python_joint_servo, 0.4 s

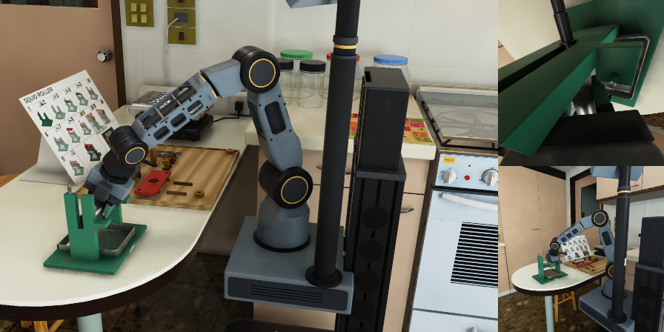R joints -32 11 113 -26 34 -41, 485 209 862, 47 1 -88, -88 -1 -47, 36. Torso joints 320. Base. Camera -53 1248 1436, 15 -91 -38, -98 -18 2
arm.servo_j([-0.553, 0.192, 1.966, -0.445, 0.601, -0.708])
arm.gripper.move(0.036)
torso.move(0.320)
base.move(0.000, 0.000, 0.000)

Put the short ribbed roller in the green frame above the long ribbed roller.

arm.gripper.move(0.048)
